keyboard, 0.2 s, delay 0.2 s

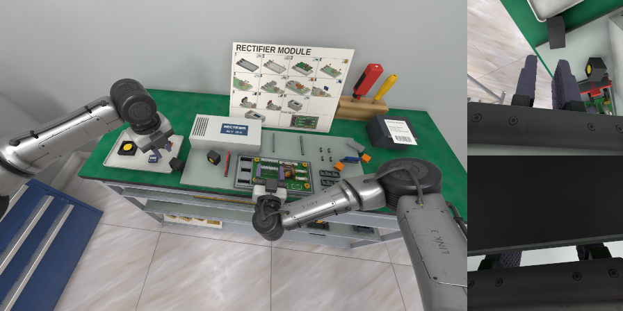R 118 528 285, 14 9 99, -99 0 14, 60. L -213 433 308, 0 100 0, 71 0 71, 21. Camera 584, 0 84 55, 100 0 0

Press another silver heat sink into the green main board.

R> r20 z12
